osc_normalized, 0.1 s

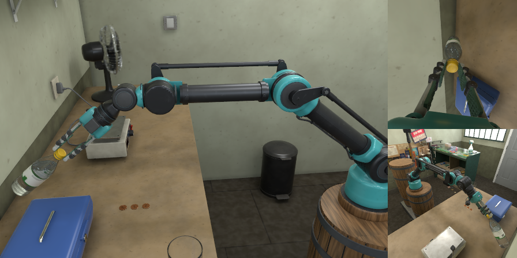R 1257 -10 164, 79 9 -61, -61 20 -76, 30. Camera 925 887 656, -7 -89 -44, -100 8 -2

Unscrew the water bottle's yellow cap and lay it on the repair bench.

[-0.033, 0.000, 0.023, 0.000, 0.000, 0.000, 1.00]
